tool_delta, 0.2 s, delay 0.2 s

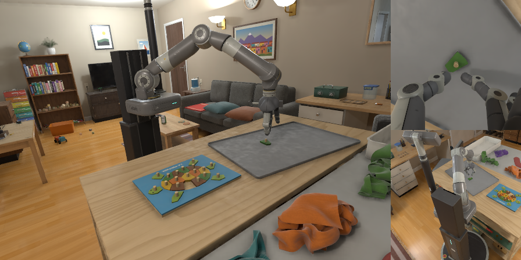R 344 395 1086, -1 100 0, 46 0 89, 19, tips 0 -22 176, 30 124 157, 0 20 178, -30 122 159. Base. Camera 476, -2 32 95, 100 8 0

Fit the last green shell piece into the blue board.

R507500529500500500499t500500500i500500500m500499500r500504497
